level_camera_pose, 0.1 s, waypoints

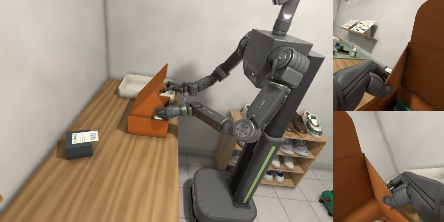R 26 535 1132, -87 37 -34, -44 -22 87, 2, tips 13 31 104, 24 49 107, 3 43 105, -10 40 102, -24 40 92. L 15 533 872, -83 36 41, 51 22 83, 4, tips 9 -31 104, 18 -51 108, 1 -44 107, -10 -39 102, -24 -40 92. Base. Camera 704, 6 52 85, 99 -11 0
R506634533413537466456478587002t500500500i500500500m500500500r500500500l500500500 L504633468417536541551522583004t500500500i500500500m500500500r500500500l500500500 B500500500

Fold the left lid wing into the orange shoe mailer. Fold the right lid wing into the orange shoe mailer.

R506634532414538465454478586000t502523490i491472487m500495497r500498499 L504634468418537543553522582000t500497499i500505499m501502499 B500499500
